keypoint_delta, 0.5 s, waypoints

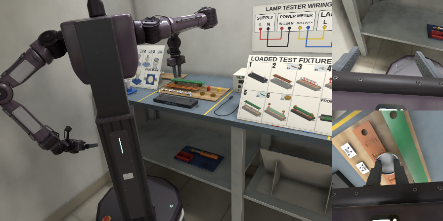R 20 458 1501, 0 100 0, 86 0 51, 23. L -535 695 1164, 40 47 78, 89 0 -46, 110. Base. Camera 1347, -5 42 91, 99 12 0

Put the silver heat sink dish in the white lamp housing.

R390490470496500497504500503 L500501500500499500500499500 B500500500
